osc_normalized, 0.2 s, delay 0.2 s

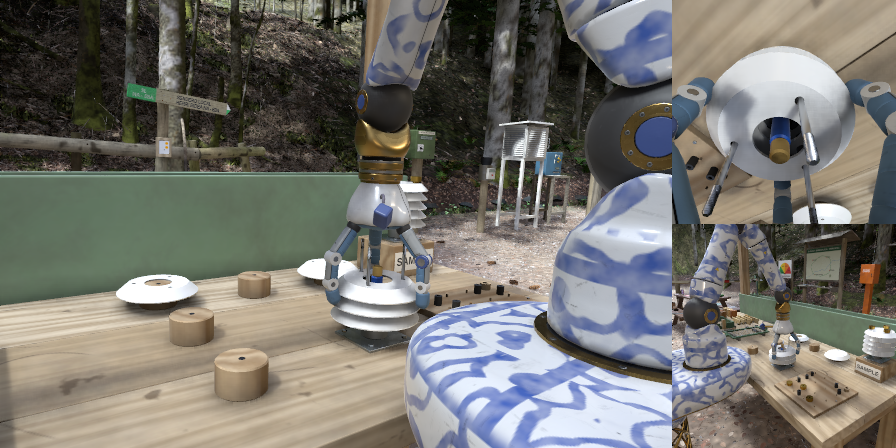R 391 9 71, 0 0 -100, 92 39 0, 116, tips 0 -71 147, 56 30 147, -57 31 146. Camera -109 438 266, 80 -57 -16, -58 -82 4

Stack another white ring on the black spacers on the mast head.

[0.000, 0.000, 0.000, 0.000, 0.000, 0.000, -0.73, 0.000, -0.012, -0.002, 0.010, 0.006, 0.000, -0.010, 0.002, 0.000]
